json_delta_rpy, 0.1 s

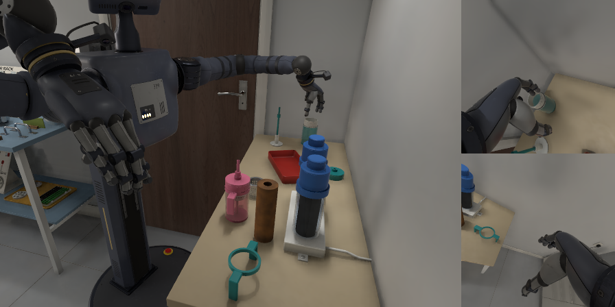R 425 -372 335, 0 0 -100, 100 0 0, 96, tips 15 -12 123, 21 106 124, 4 106 125, -13 107 122, -28 104 102. L 457 590 183, 0 -1 -100, -29 -96 1, 78, tips 15 -1 124, 24 -93 126, 6 -93 125, -10 -40 66, -21 -39 60. Base. Camera 749 -592 524, -46 78 -42, 86 51 1

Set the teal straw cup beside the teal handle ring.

{"left": {"position": {"x": -5.1, "y": 20.4, "z": -5.2}, "rotation": {"roll": -0.1, "pitch": -0.1, "yaw": 1.0}}}
